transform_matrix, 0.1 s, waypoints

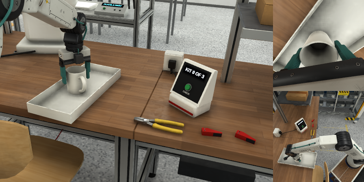R 686 471 63, 0 0 -100, 99 11 0, 89. Camera 383 -511 551, 45 76 -47, 87 -49 5
matrix: -0.105 0.994 -0.003 0.686 0.994 0.105 0.000 0.471 0.001 -0.003 -1.000 0.063; gripper: 0.089

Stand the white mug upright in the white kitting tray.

matrix: -0.106 0.994 -0.003 0.686 0.994 0.106 0.003 0.471 0.004 -0.003 -1.000 0.063; gripper: 0.110
